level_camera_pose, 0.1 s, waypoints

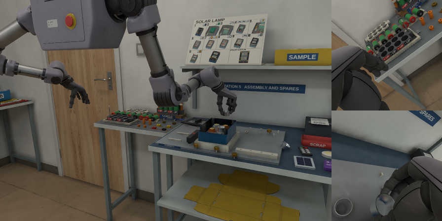R 297 313 1238, 1 100 1, 91 -1 42, 30, tips 15 25 124, 23 70 125, 5 70 125, -12 42 56, -28 39 51. L -485 273 1350, 0 100 0, -48 0 -88, 96, tips 15 12 123, 26 -105 124, 5 -106 125, -16 -106 122, -40 -102 103. Base. Camera 451, -1 23 97, 100 3 0
R574578560501600501591499542030t500500500i500500500m500500500r500500500l500500500 L379568587500600500452500412096t500500500i500500500m500500500r500500500l500500500 B500500500

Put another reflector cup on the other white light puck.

R562581550501600500594499533016t501508499i500497500m500497499 L378568587
